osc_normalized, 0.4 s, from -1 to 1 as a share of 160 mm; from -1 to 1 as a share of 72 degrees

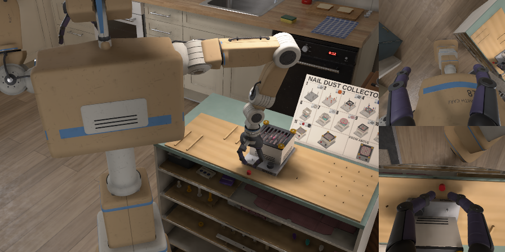R 31 -500 65, -1 0 -100, 72 69 0, 24, tips 0 -21 145, 0 19 145. L 275 72 558, 0 0 -100, 0 -100 0, 126, tips 0 75 146, 0 -74 147. Base. Camera -1206 6 1148, 81 -17 -56, -22 -97 -2

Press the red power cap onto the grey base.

[-0.001, 0.011, -0.013, 0.000, 0.000, 0.000, 0.53, 0.000, 0.000, 0.000, 0.000, 0.000, 0.000, -0.003, 0.000, 0.001, 0.000, 0.000, 0.000, -1.00, 0.000, 0.000, 0.000, 0.000, 0.000, 0.000, 0.000, 0.000, 0.000]
